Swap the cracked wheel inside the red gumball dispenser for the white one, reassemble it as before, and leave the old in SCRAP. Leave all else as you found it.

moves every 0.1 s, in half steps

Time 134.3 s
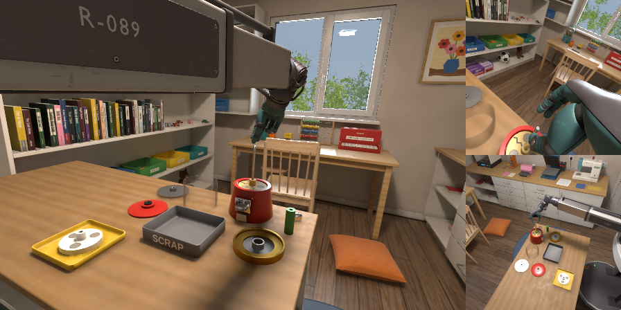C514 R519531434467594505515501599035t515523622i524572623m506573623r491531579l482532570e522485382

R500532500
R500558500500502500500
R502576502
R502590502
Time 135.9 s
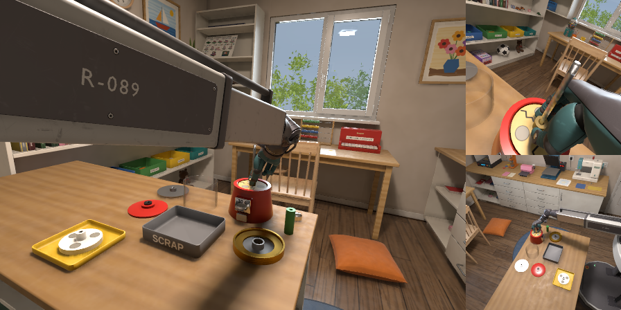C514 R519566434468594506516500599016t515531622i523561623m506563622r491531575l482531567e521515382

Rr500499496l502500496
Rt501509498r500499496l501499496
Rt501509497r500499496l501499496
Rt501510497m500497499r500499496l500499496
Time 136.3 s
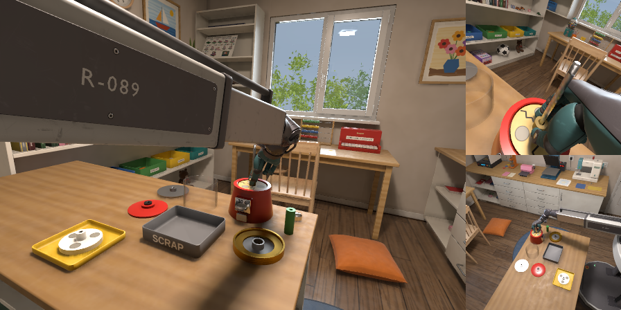C514 R519566434468594506516500599015t515531622i523561623m506563622r492530572l484530563e521515382

Rr500499496
R500496500i499495499r500499496
R500484500r500499496l501501498
R502466500m499496499r500500496
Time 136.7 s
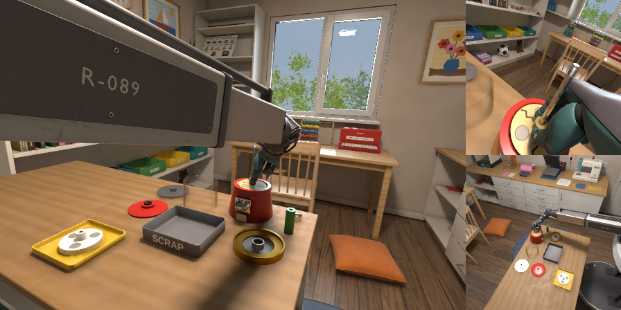C514 R519566434468594506516500599015t515531622i523561623m507563622r492528568l483530559e521514382

R502438500t501511497
R500414500500500498500t501511496i499495499m500496498r500500497l500501500
R500398500t501512496i499494499r500500497
R500392500500500498500
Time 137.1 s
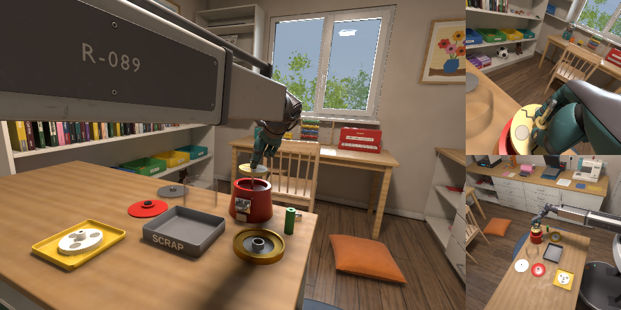C514 R519549434469595506516500599015t515532622i523561622m506563622r492528565l483531557e520500382

R500390500500500498500t501511496r500501498
R500392500500500498500
R498400498500500498500
R493414495500498498500
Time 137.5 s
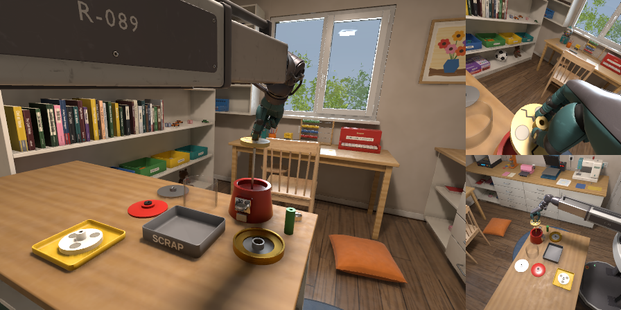C514 R519526433471595505517500599015t515532622i523560622m506563622r492529564l483531557e519480382

R482448486500496498500
R468484475500492500500
R450520462500490500500
R438542453500486500500
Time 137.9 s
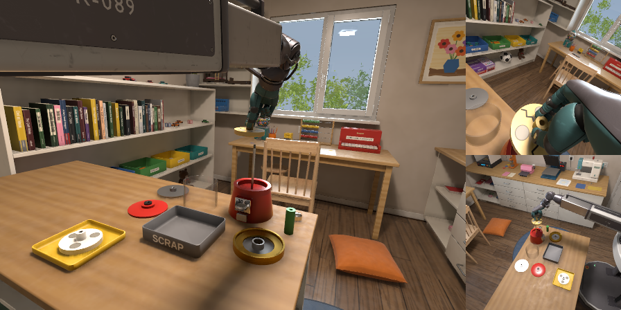C514 R512521428471596504512500599015t515532622i523560622m506563622r492529564l483531557e514476377

R430556444500484500500
R430558444498486500500
R428558445498486500500
R428558445498484502500
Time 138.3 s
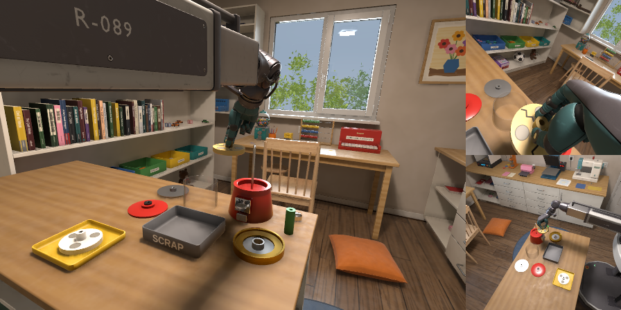C514 R497533416472596501501500600015t515532622i523560622m506563622r492529564l483531557e502486366

R430556444500484502500
R430558444500484500500
R433564448498484500500
R438570453498486500500
